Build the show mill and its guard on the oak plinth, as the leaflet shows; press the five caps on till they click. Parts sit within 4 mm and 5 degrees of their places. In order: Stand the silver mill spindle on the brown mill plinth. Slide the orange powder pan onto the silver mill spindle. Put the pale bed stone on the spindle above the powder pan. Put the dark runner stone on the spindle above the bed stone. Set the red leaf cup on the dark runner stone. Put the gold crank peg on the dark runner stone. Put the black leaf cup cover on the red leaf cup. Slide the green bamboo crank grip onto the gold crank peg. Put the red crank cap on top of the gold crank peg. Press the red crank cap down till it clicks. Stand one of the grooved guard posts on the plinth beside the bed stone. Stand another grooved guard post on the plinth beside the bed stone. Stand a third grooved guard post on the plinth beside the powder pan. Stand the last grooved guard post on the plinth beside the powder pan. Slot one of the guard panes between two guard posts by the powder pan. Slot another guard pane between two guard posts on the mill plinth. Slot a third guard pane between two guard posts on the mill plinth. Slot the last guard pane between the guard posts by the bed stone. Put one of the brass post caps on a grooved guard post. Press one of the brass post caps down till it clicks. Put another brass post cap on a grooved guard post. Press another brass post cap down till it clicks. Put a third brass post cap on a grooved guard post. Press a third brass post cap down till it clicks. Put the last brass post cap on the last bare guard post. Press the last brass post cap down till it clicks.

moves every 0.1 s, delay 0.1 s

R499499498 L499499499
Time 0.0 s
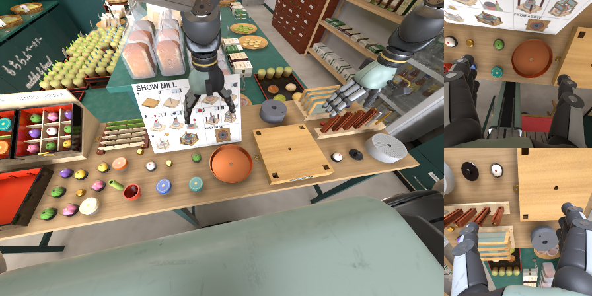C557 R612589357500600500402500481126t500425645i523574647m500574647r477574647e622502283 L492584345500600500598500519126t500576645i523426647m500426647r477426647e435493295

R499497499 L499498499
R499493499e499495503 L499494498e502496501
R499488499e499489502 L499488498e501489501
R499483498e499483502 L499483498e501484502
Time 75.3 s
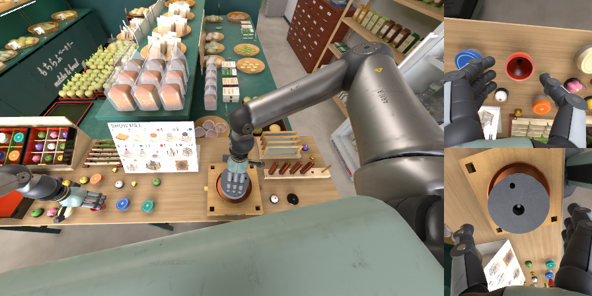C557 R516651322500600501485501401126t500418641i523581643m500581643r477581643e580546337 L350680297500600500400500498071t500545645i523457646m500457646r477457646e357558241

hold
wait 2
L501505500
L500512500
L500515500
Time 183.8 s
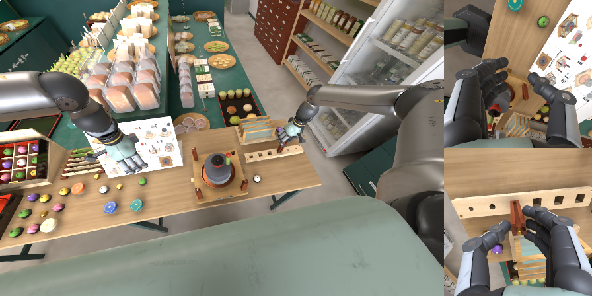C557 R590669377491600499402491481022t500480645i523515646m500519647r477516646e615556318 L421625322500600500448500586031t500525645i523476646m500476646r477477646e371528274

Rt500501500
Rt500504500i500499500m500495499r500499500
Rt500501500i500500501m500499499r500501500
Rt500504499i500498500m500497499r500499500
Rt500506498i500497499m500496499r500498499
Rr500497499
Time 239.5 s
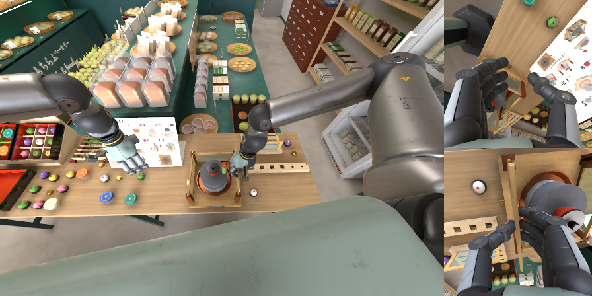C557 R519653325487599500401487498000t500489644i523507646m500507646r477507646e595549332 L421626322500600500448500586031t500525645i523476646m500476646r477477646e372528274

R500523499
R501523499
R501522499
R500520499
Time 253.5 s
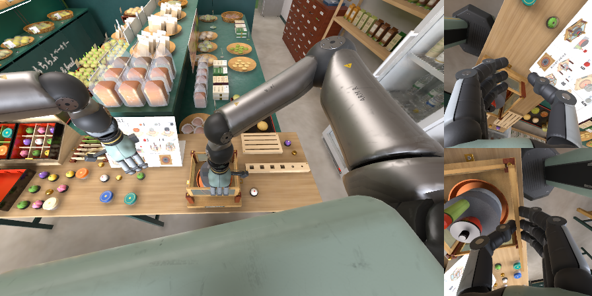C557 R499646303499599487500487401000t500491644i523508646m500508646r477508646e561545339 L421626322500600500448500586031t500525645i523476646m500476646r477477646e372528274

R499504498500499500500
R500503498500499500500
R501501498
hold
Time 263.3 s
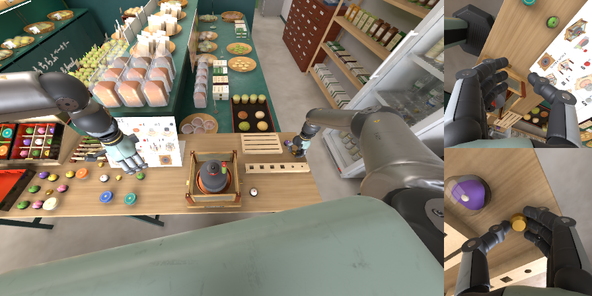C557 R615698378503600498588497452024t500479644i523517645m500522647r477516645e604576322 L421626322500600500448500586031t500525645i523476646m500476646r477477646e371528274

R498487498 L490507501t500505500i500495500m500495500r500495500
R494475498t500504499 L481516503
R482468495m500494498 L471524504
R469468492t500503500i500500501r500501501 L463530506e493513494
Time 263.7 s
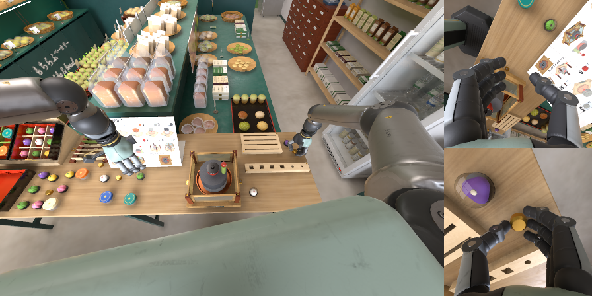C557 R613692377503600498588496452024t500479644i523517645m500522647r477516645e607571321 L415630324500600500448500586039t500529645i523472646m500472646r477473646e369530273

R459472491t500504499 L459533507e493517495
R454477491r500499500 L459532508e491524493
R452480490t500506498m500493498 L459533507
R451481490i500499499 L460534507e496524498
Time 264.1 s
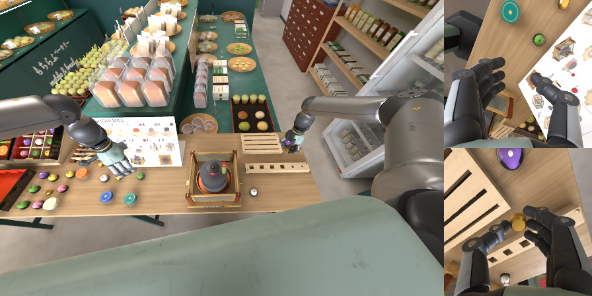C557 R595681374504600499588496452025t500479645i523517646m500521647r477516646e612562320 L398645327501600499448501586041t500530645i523472646m500471646r477472646e366538270

R452481490t500507498i500498499m500492498 L461532508e497522500
R453481490 L461532507e501520504
R452480490r500499500 L461532507
R452481489 L463531507
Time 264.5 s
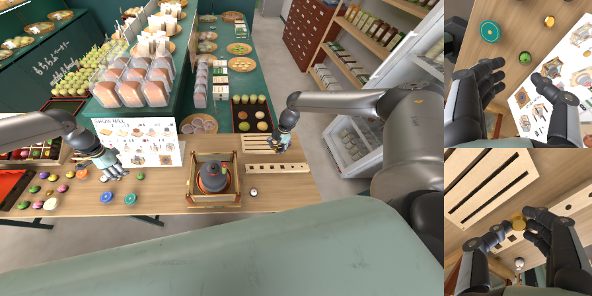C557 R574673370504600498588496452024t500480644i523515645m500522647r477515646e610559322 L380660331501600499448501585041t500530645i523472646m500471646r477472646e365548269

R452481490 L467527507
R451483490 L471524506501500501500
R452483490 L477518505e505519508
R452483490e470493515 L481515503e505517506
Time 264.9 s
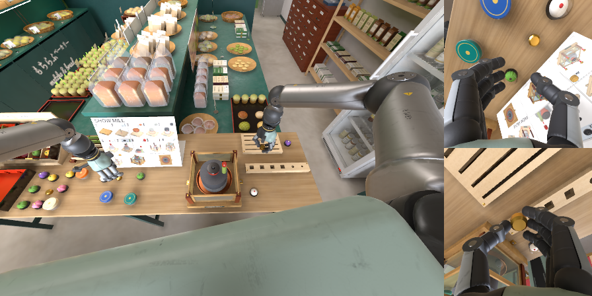C557 R553665366504600498588496452024t500480644i523515645m500522647r477515646e603557327 L366672334500600499448501586041t500530645i523472646m500471646r477472646e367555273

R453484489 L487511501
R454485490 L492506501
R459488490
R465491492 L500499499
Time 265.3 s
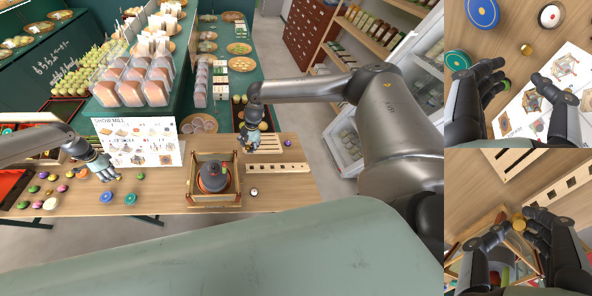C557 R532659362504600498588496452024t500480644i523515645m500522647r477514646e591555333 L361677335500600500448500585041t500530645i523472646m500471646r477472646e369560274

R472494492
R477496493
R484498495500500501500
R490499497
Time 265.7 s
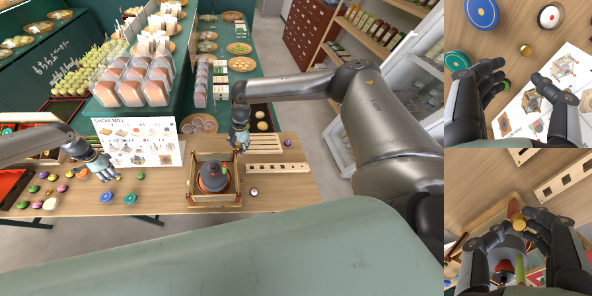C557 R520656359503600498588496452024t500480644i523515645m500522647r477514646e581555336 L361677335500600500448500585041t500530645i523472646m500471646r477472646e369560274

R496500498
hold
hold
hold
hold
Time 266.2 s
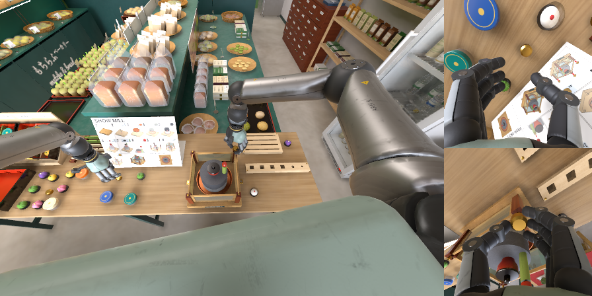C557 R518657359503600498588496452024t500480644i523515645m500522647r477514646e579555337 L361676335500600500448500585041t500530645i523472646m500471646r477472646e369560274

hold
R503499499 L502498500
hold
hold
hold
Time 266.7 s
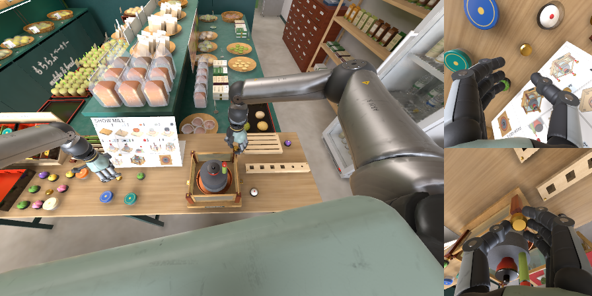C557 R518657359503600498588496452024t500480644i523515645m500522647r477514646e579555337 L361676335500600500448500585041t500530645i523472646m500471646r477472646e369560275

R501500499
R501503499501500499500
R501505499
R501505499500500499500
R501505499500500499500
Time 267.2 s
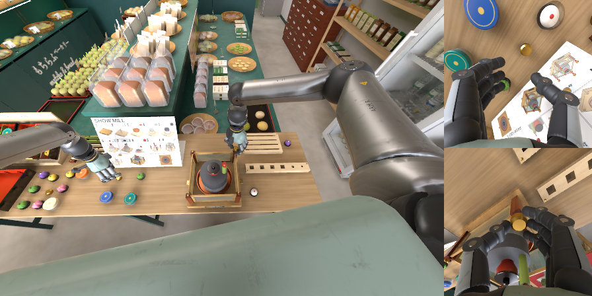C557 R518658359504600499588496452024t500480644i523515645m500522647r477514646e578556337 L361676335500600500448500585041t500530645i523472646m500471646r477472646e369560275

R501504499
R501503499
R501503499
R501503499
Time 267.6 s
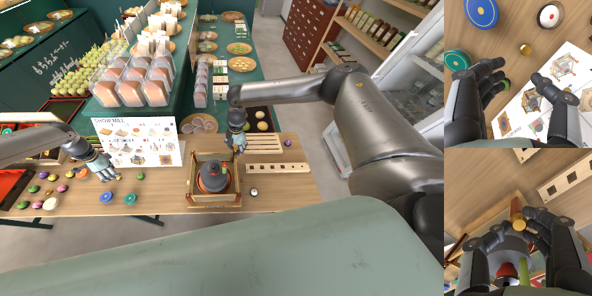C557 R518660359505600498588495452024t500480644i523515645m500522647r477514646e577557337 L361676335500600500448500585041t500530645i523472646m500471646r477472646e369560275

R501503499
R502504499
R502503499
R501503499
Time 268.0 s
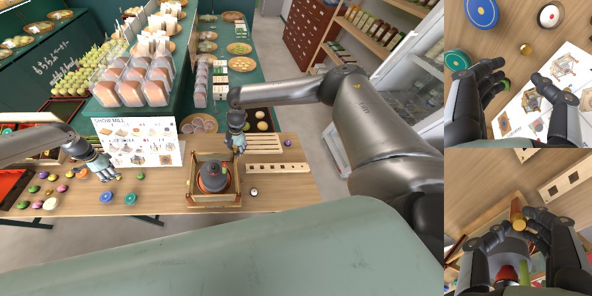C557 R518662359505600499588495452024t500480644i523515645m500522647r477514646e577558337 L361676335500600500448500585041t500530645i523472646m500471646r477472646e369560275

hold
hold
R501499499
R502499499
hold
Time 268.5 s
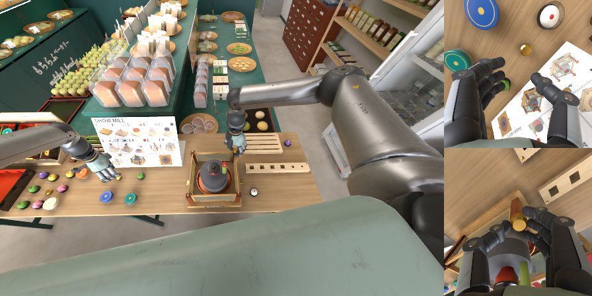C557 R518663359505600499588495452024t500480644i523515645m500522647r477514646e576558337 L361676335500600500448500585041t500530645i523472646m500471646r477472646e369560275

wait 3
Rt500503499m500494499
Rt500501500m500498500
Rt500499500i500501500m500501500
Rr500501500
Rt500499500i500502500m500501500r500502500
Rt500499500i500502500m500501500
Rt500496500i500504500m500504500r500505500
Rt500492500i500508501m500505500r500509501
Rt500494500m500503499r500509501
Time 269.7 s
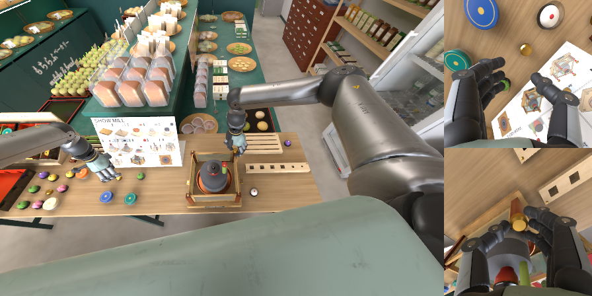C557 R518663359505600499588495452030t500477645i523518645m500525648r477518646e577558337 L361676335500600500448500585041t500530645i523472646m500471646r477472646e369560275

Ri500506501m500500499
Rt500499500
Rr500502500
R501498498
R502492498i500501500
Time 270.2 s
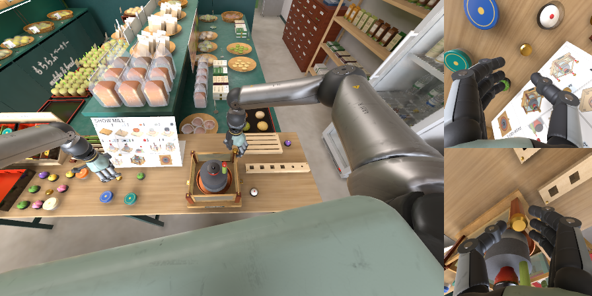C557 R518663359505600499588495452037t500472645i523525646m500527647r477525647e577558337 L361676335500600500448500585041t500530645i523472646m500471646r477472646e369560275

R505487498
R510487496
R514490493e509487499
R515496492e507488500
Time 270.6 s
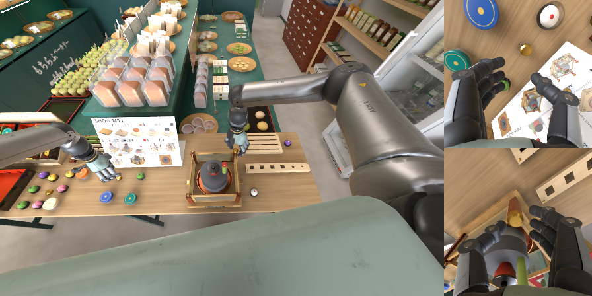C557 R520659358505600499588495452037t500472645i523526646m500527647r477526647e580556336 L361676335500600500448500585041t500530645i523472646m500471646r477472646e369560275

R513502494e506494499
R508508496e500503501
R503510499e497507501
R502513498e494510502
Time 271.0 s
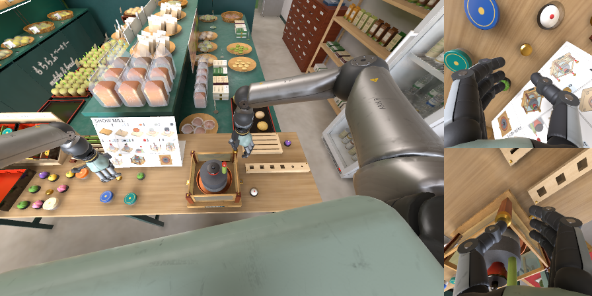C557 R524659356504600499588496452036t500473644i523526646m500527647r477526647e583553336 L361676335500600500448500585041t500530645i523472646m500471646r477472646e369560275

R503515498t500498501
R505516498499500498500t500496502
R506517497t500494503
Rt500492504
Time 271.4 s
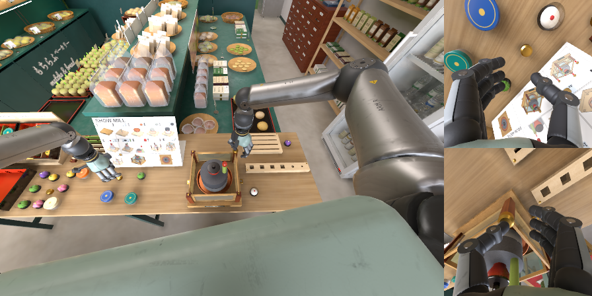C557 R524660358503600501588498452032t500477642i523526646m500527647r477526647e584554337 L361676336500600500448500585041t500530645i523472646m500471646r477472646e370560276

R507514496t500490505
R507508496t500489506
R507502497t500489506
R505497497t500490505
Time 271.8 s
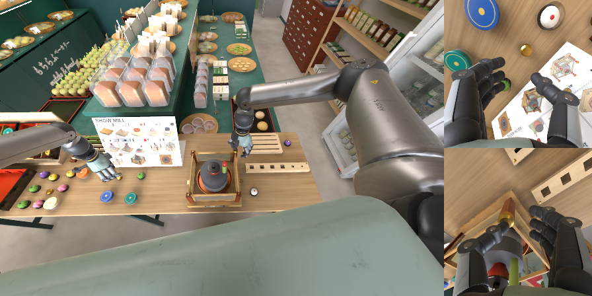C557 R524660357502600500588498452033t500476643i523526646m500527647r477526647e584554337 L361677336500600500448500585041t500530645i523472646m500471646r477472646e370560276

R503494498t500491504
Rt500494502
R500497498t500501500
Rt500505497
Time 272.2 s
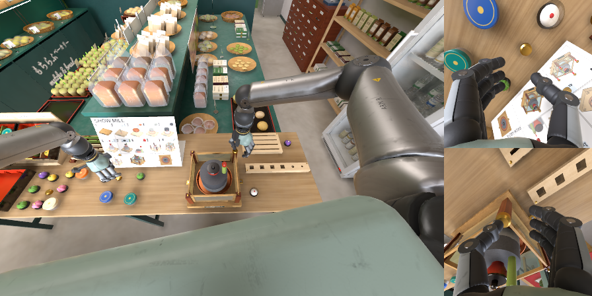C557 R525658356505600499588495452043t500466648i523526646m500527647r477526647e583552335 L361676335500600500448500585041t500530645i523472646m500471646r477472646e369560274

Rt500506497
R502498499500501500500t500505497 L500502500
R504493499500503500500t500503499 L494513501499500499500
R507489498500507500500 L489522502498500499500
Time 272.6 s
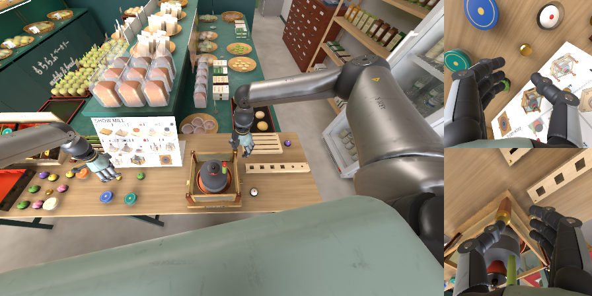C557 R525657356505600499587495451038t500471645i523526646m500527647r477526647e583552336 L361677336500600500448500585041t500530645i523472646m500471646r477472646e369560275

R511490496501512501500 L488524502498500499500
R513492495501514501500 L490520502
R514493495501515501500 L494514500499500500500
R513493495501514501500 L497508499
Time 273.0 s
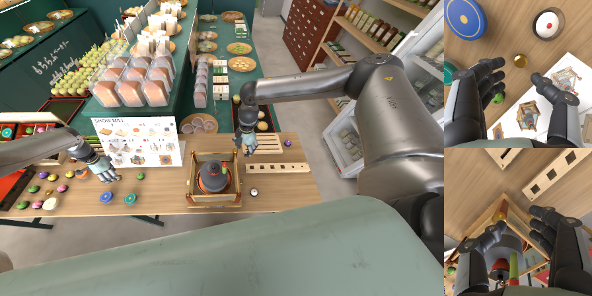C557 R529653354504600499579496439037t500472645i523526646m500527647r477526647e589551334 L356687336502600497448504585041t500530645i523472646m500471646r477472646e375568281

R510495496500511500500e507494498 L499503499
R507496497500508500500e503493499
R503498499500504500500
hold
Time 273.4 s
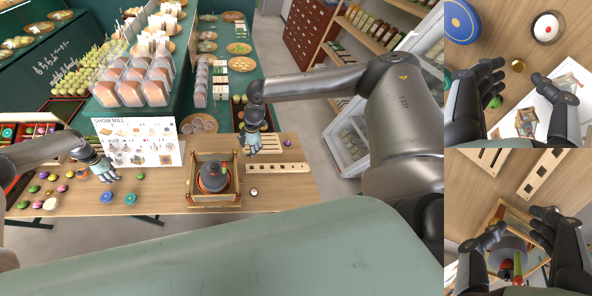C557 R532651353503600499567497426037t500472645i523526646m500527647r477526647e593549332 L354689337502600496448504585041t500530645i523472646m500471646r477472646e377571283

hold
hold
L501505498
L502512497
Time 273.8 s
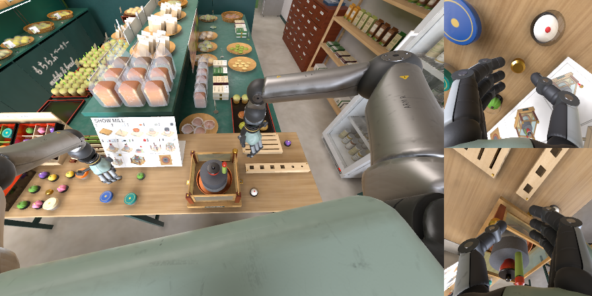C557 R533651353503600499566497425037t500472645i523526646m500527647r477526647e593549332 L355689337502600496448504585041t500530645i523472646m500471646r477472646e377571283

L502516497
L501514499t500498500i500501500m500501500r500501500
L501512499t500499500i500501500m500501500r500500501
L501509499t500496499i500502500m500502500r500502500
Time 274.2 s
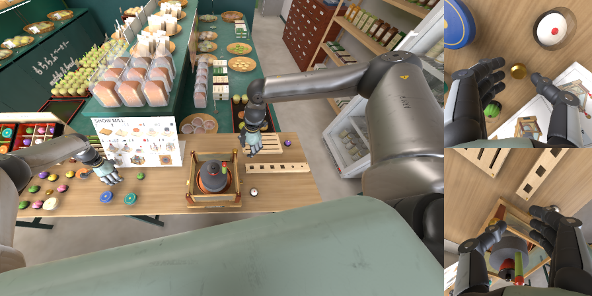C557 R533651353503600499566497425037t500472645i523526646m500527647r477526647e593549332 L355696336502600496448504585041t500530645i523472646m500471646r477472646e380576285

L502505498t500499500i500501500m500501500r500501500
hold
Lt500497500i500502500m500502500r500502500
Lt500493498i500503499m500503499r500504499
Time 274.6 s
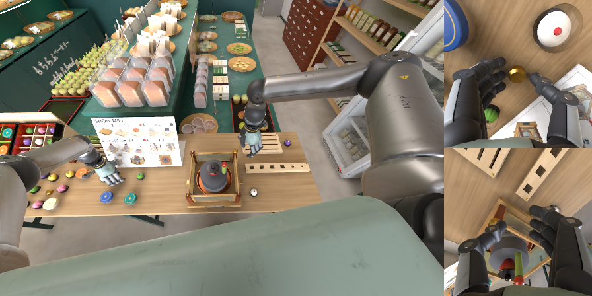C557 R532651353503600499566497425037t500472645i523526646m500527647r477526647e593549332 L354698337502600497448503585038t500528644i523473646m500473646r477473647e382579286

Lt500495499r500503499
R501499499 Lt500493498i500503499m500503499r500503499
Lt500495499r500503500
Li500502500m500502500r500502500
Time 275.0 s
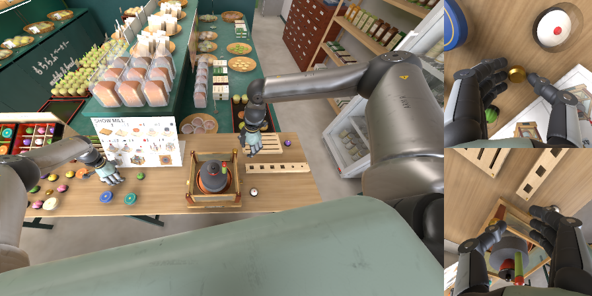C557 R533651353503600499566497425037t500472645i523526646m500527647r477526647e593549332 L354698337502600497448503585031t500524643i523476646m500475646r477476646e382579285

Lt500496500i500502500m500502500r500502500
Li500502500m500502500r500502500
Lt500496500i500502500m500502500
Li500502500m500503500r500502500
Lr500502500
Lt500496500m500504500
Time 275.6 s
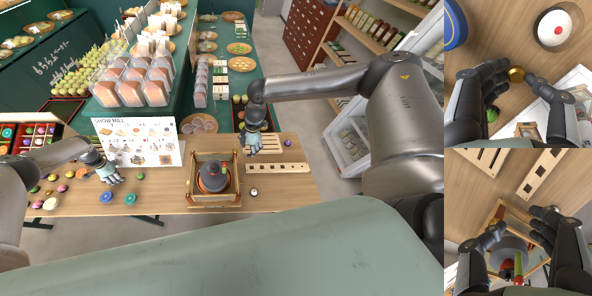C557 R533651353503600499566497425037t500472645i523526646m500527647r477526647e593549332 L355698337502600497448504585026t500520643i523479645m500477646r477480646e382579285

Li500502500r500502500
L501498497t500496499
L504487496t500495499i500502500m500505499
L509475496i500502500r500502500
L522468494m500506499
L537467491
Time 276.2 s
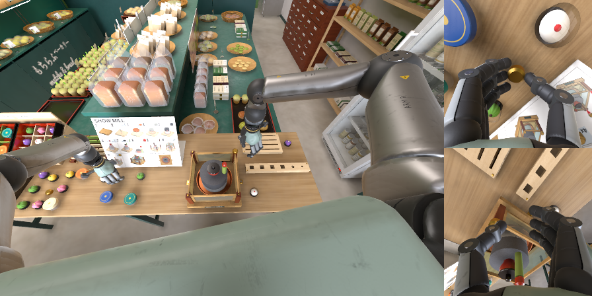C557 R533651353503600499566497425037t500472645i523526646m500527647r477526647e593548332 L356693336502600497448504585025t500519644i523481645m500477647r477482646e378573283

L547471489i500501500m500507498r500501500
L551476489t500495499e492482494
L552479489m500508498e496486498
L552481490i500501500r500501500
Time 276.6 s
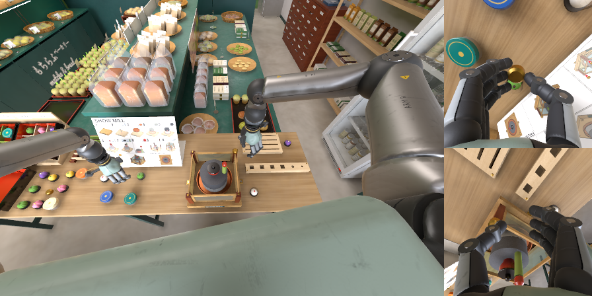C557 R533651353503600499566497425037t500472645i523526646m500527647r477526647e593549332 L375681333501600497448503585024t500519644i523483645m500477647r477483646e370563276

L553483489499500499500
L553482489
L553482488i500501500
L553482488
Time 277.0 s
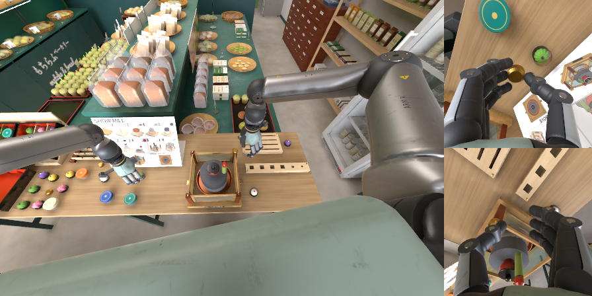C557 R533651353503600499566497425037t500472645i523526646m500527647r477526647e593549332 L397674328502600496448504585024t500519644i523483645m500477647r477484646e369560275

L552484488e511496517
L553484489
L552485489
L552485489
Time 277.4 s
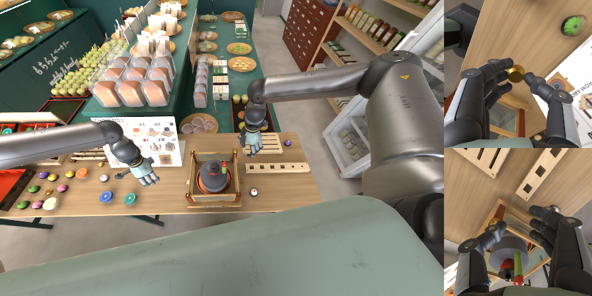C557 R533651353503600499566497425037t500472645i523526646m500527647r477526647e593548332 L420666324502600497448504585024t500519644i523484645m500477647r477484646e373558282

L553486488
L553487488
L552488488e531499529
L553488488e535497530
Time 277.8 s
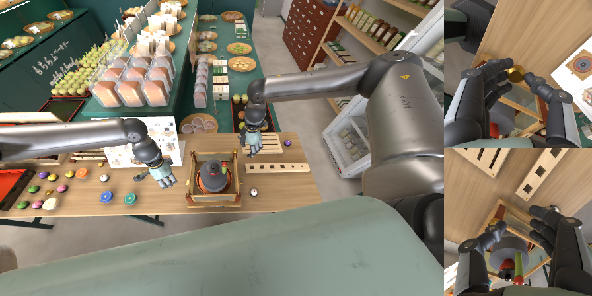C557 R533651353503600499566497425037t500472645i523526646m500527647r477526647e593548332 L443661319502600497448504585024t500519644i523484645m500477647r477484646e382558292

L553489489e539494530
L553491489e545490530
L553493488e548495527
L553495488500500500500e549501523
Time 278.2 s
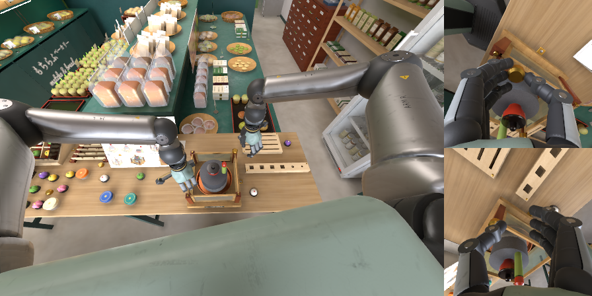C557 R532651353503600499566497425037t500472645i523526646m500527647r477526647e593549332 L466657314502600496448504585024t500519644i523484645m500477647r477484646e399556305

L553496488e554494521
L553497488e554492517
L552498488e552500512
L550499488
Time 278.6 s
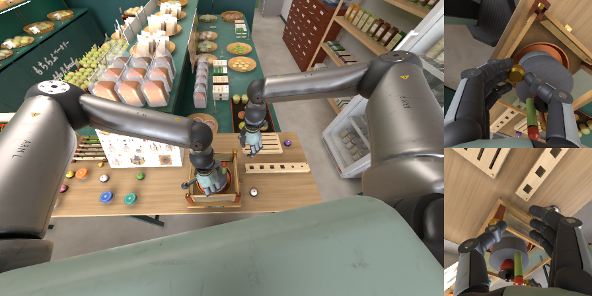C557 R532651353503600499566497425037t500472645i523526646m500527647r477526647e592549332 L490655309501600496448504585024t500519644i523484645m500477647r477484646e423553314

L546500489
L540501491
L533501492
L526500493
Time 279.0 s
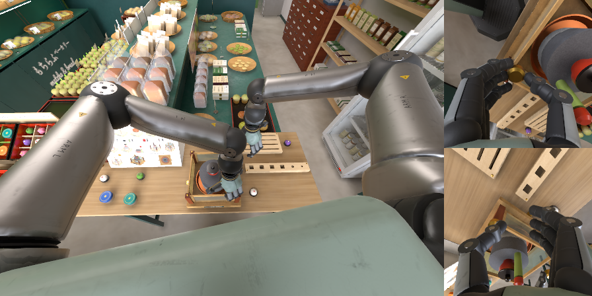C557 R532651353503600499566497425037t500472645i523526646m500527647r477526647e592548332 L511655305502600496448504585024t500519644i523484645m500477647r477484646e443556317

L519500495
L512500496
L506500497
hold
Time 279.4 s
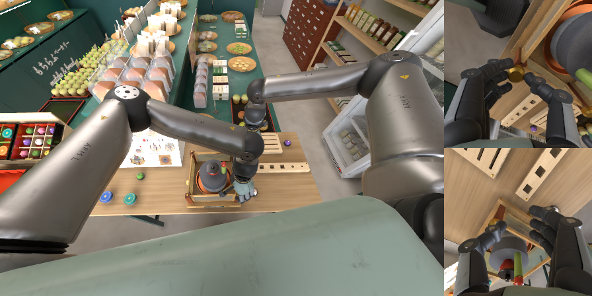C557 R532651353503600499566497425037t500472645i523526646m500527647r477526647e592548332 L520656303502600496448504585024t500519644i523484645m500477647r477484646e452558316

L499499499
hold
hold
hold
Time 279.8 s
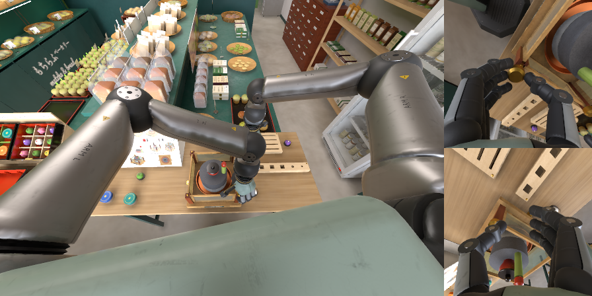C557 R532651353503600499566497425037t500472645i523526646m500527647r477526647e592548332 L521656303502600496448504585024t500519644i523484645m500477647r477484646e452558316

hold
L498499499
L497500499
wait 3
L499500499
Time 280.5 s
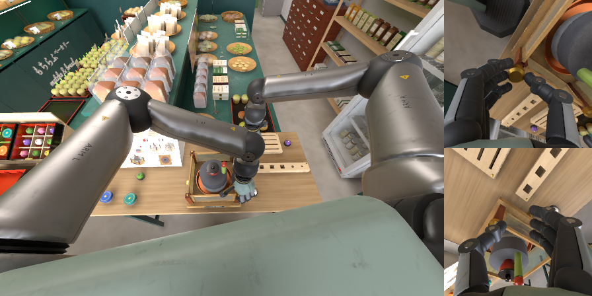C557 R532651353503600499566497425037t500472645i523526646m500527647r477526647e592548332 L520656303502600496448504585024t500519644i523484645m500477647r477484646e452558316

L498502500500500501500
L498503501
L498504501499500501500
L498504500
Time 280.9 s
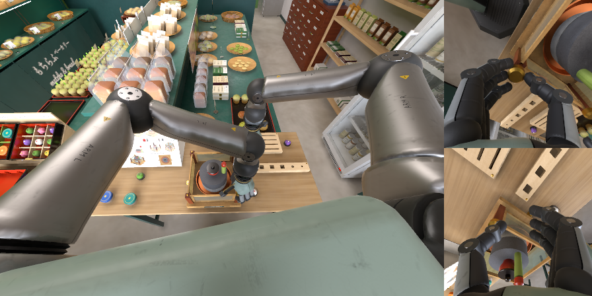C557 R532651353503600499566497425037t500472645i523526646m500527647r477526647e592548332 L520657304501600496448504585024t500519644i523484645m500477647r477484646e452558316

L498504500
L498504501500500500500
L499504500
L499503499
